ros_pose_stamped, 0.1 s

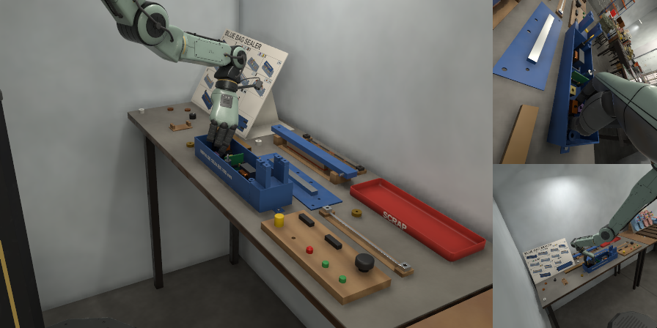R 525 59 37, -16 20 -97, -51 -86 -9, 8, tips 20 37 148, 21 76 150, 8 52 89, -13 48 79. Base. Camera -225 -1154 671, 51 74 -43, 83 -56 2
pose: {position: {x: 0.5249, y: 0.0591, z: 0.0367}, orientation: {x: -0.958, y: 0.257, z: 0.104, w: 0.076}}
gripper: {position: 0.0077}
thumb: {thumb_x: 0.0196, thumb_y: 0.0372, thumb_z: 0.1483}
index: {index_x: 0.0212, index_y: 0.0760, index_z: 0.1504}
middle: {middle_x: 0.0078, middle_y: 0.0519, middle_z: 0.0895}
ring: {ring_x: -0.0132, ring_y: 0.0484, ring_z: 0.0794}
base: {forward: 0.0000, left: 0.0000, turn_left: 0.000}

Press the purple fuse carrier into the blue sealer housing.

pose: {position: {x: 0.5249, y: 0.0592, z: 0.0305}, orientation: {x: -0.958, y: 0.257, z: 0.104, w: 0.076}}
gripper: {position: 0.0087}
thumb: {thumb_x: 0.0194, thumb_y: 0.0358, thumb_z: 0.1485}
index: {index_x: 0.0210, index_y: 0.0763, index_z: 0.1505}
middle: {middle_x: 0.0074, middle_y: 0.0520, middle_z: 0.0892}
ring: {ring_x: -0.0132, ring_y: 0.0485, ring_z: 0.0787}
